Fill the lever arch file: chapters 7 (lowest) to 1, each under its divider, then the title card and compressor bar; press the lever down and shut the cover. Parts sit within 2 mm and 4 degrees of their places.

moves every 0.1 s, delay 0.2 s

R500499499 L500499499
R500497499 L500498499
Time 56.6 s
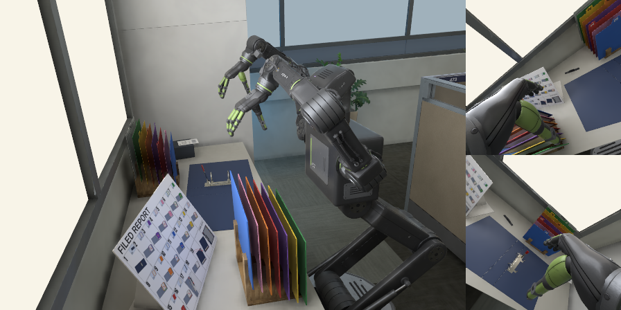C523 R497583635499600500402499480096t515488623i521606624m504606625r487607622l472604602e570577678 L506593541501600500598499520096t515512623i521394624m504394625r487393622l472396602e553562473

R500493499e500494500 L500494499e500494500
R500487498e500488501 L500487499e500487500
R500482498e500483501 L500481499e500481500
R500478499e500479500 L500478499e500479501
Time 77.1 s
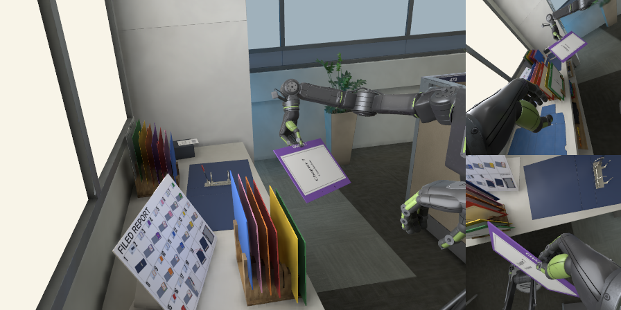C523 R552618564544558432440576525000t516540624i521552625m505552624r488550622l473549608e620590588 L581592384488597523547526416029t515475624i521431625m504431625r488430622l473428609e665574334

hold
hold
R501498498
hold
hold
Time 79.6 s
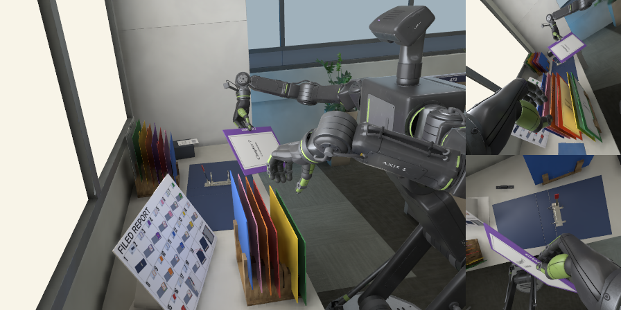C523 R502618625541558430441576527000t516540625i522552625m505552624r488551622l473549608e568590650 L523592446489597523543526414029t515475624i521431625m504431625r488430622l473428609e602574395

B543440494
B542441495
B540443495
B539445495
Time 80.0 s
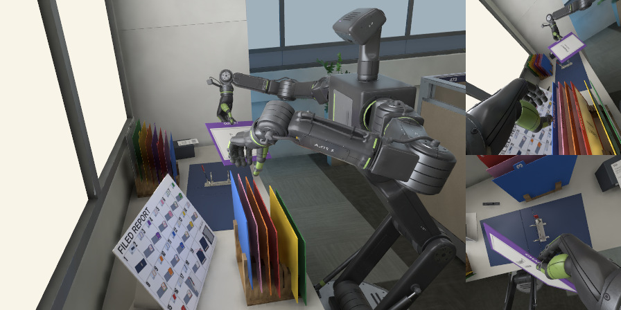C523 R480618655540558429441576529000t516540625i522552625m505552624r488551622l473549608e550590675 L498592475489597523542526413029t515475624i521431625m504431625r488430622l473428609e578574419

B538447495
B536450495
Ri497474485m500497499 B534453495
B531456496
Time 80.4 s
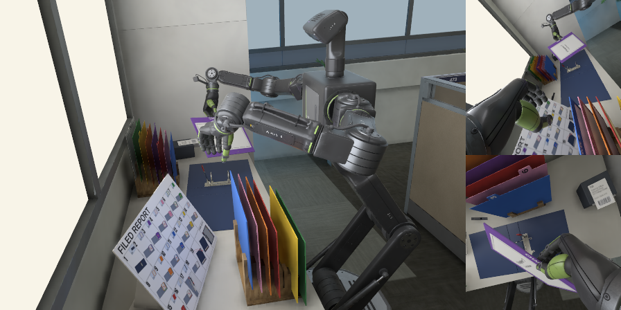C523 R465618675539558429441576529000t516540625i522552625m505552624r488551622l473549608e533590697 L481592495490597524541526412029t515475624i521431625m504431625r488430622l473428609e558574441

B529460496
B526464496
B522469497
B519474498
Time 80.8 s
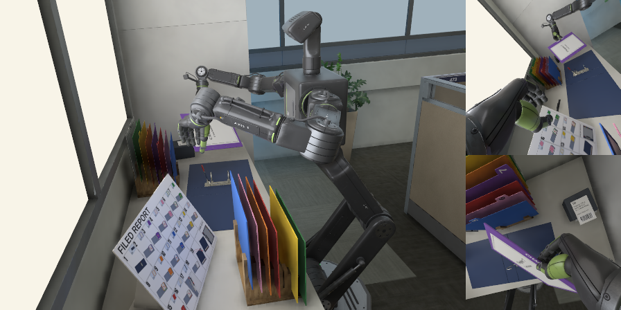C523 R451618696538558428442576530000t515540624i521552625m505552624r488551622l473549608e521590714 L463592516490597524539526412029t515475624i521431625m504431625r488430622l473428609e542574458

B515479498
B512483498
B508488499
B504494500
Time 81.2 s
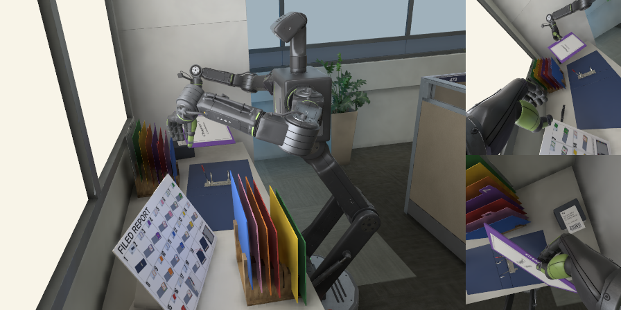C523 R444618705538558428442576530000t515540624i521552625m505552624r488551622l473549608e514590724 L456592525490597524539526411029t515475624i521431625m504431625r488430622l473428609e534574467

hold
hold
hold
hold
